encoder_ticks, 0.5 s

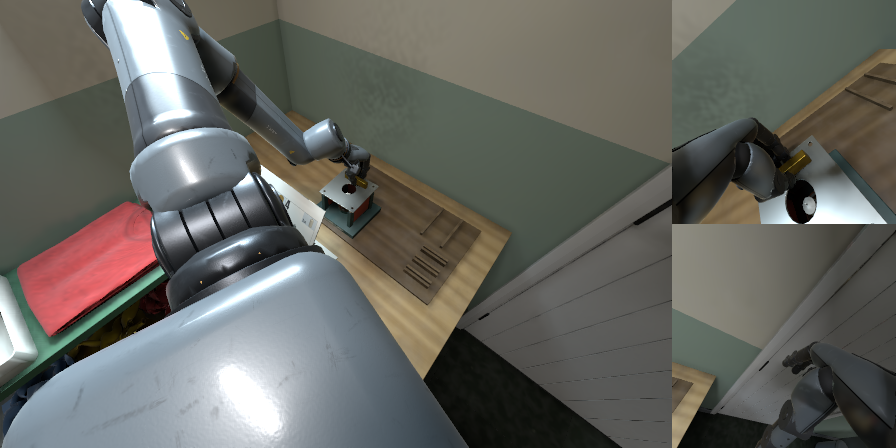R joints 105 45 -60 74 -105 92 -130, 602 1 560, 0 0 -100, 100 0 0, 96, tips 17 -13 122, 29 106 123, 6 107 125, -18 107 121. L joints 2 112 -58 110 -11 -12 127, 429 512 134, 2 -1 -100, -96 -30 -2, 6, tips 17 -36 123, 25 -59 124, 6 -58 125, -13 -42 57. Torso joints 753. Base. Head 59 55. Camera 87 62 697, 30 49 -82, 86 -51 0
3240,2559,1366,2888,856,3098,568,96,17,-13,122,29,106,123,6,107,125,-18,107,121,2076,3324,1385,3299,1925,1909,3496,6,17,-36,123,25,-59,124,6,-58,125,-13,-42,57,753,0,0,2048,2720,2673

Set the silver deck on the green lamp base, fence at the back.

3240,2559,1366,2888,856,3098,568,96,17,-13,122,29,106,124,6,107,125,-18,107,121,2072,3304,1388,3290,1972,1917,3426,0,20,-57,115,24,-48,120,6,-47,119,-13,-41,57,753,0,0,2048,2719,2672
